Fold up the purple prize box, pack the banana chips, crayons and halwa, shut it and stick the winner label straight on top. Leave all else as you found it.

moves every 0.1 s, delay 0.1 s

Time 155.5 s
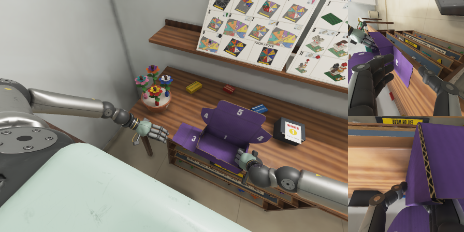C555 R589675312526578557407505536004t500496642i523521647m500518647r477515646e632576236 L484669337580557480448582526050t500535645i523467647m500467647r477467647e384570317

hold
R500499499500498499500r500488496
R500499499500496499500
R501500498500496499500
R500500498500496500500
R500500499500497500500
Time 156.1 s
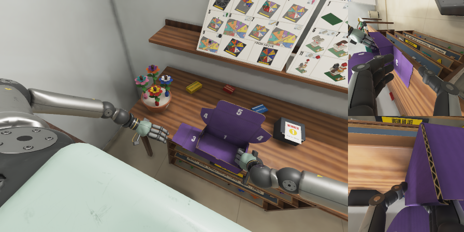C555 R589675312524578558405505532003t500496642i523521647m500517647r477514646e632575236 L484669337580557480449582526050t500535645i523467647m500467647r477467647e384570317

R500499499
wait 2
Rt500518488i500488496m500488496r500492497
Rt500507497i500496499m500496499r500497499
Rt500499500i500501500m500501500r500501500
hold
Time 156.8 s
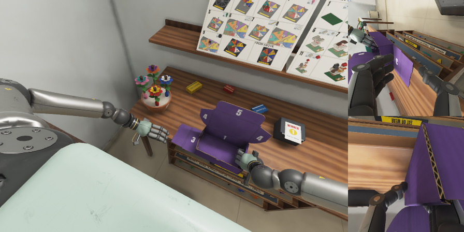C555 R589675312522578559405505530004t500496642i523522647m500518647r477514646e633574235 L484669337580557480448582526050t500535645i523467647m500467647r477467647e384570317

Rt500499500m500501500r500501500
Ri500501500r500501500
Rt500498500i500503500m500503500r500503500
Rt500490500i500506499m500506499r500506500
Rt500479501i500509499m500509500r500509500
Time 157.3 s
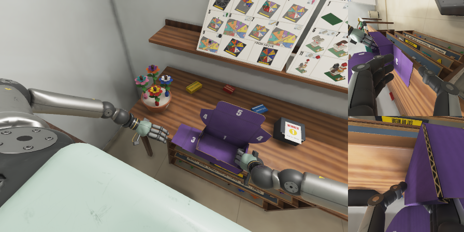C555 R589675312522578559405505530012t500492643i523526647m500522647r477518647e633574235 L484669337580557480449582526050t500535645i523467647m500467647r477467647e384570317

Ri500507499m500508500r500508500
Rt500487502i500502500m500504500r500505500
Rt500494501i500499500m500501500r500501500
Ri500497500m500498500
Ri500497500m500497500
Ri500496500m500497500
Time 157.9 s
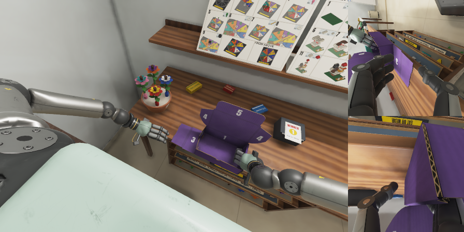C555 R589675312522578559405505530036t500474645i523530647m500528647r477525647e633574235 L484669337580557480448582526050t500535645i523467647m500467647r477467647e384570317

hold
R499499498500501500500i500497500
R495492496497504502500i500498500
R492485493494507504500
R492481491492509504500t500499500r500501500e494508508
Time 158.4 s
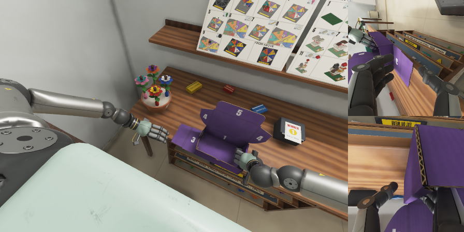C555 R587672311523580556406504533033t500474645i523526647m500525647r477525647e632575235 L484669337580557480448582526050t500535645i523467647m500467647r477467647e384570317

R492479492491510504500e491504522
R493477494490510505500t500498500i500501500m500501500e489497530 L500500499
R496478498488507507500t500497500i500503500m500503500r500503500e493488526
R498479502486503508500t500499500i500501500m500501500r500501500e497482520
R497483505487501508500t500496500i500504500m500504500r500504500e497479519
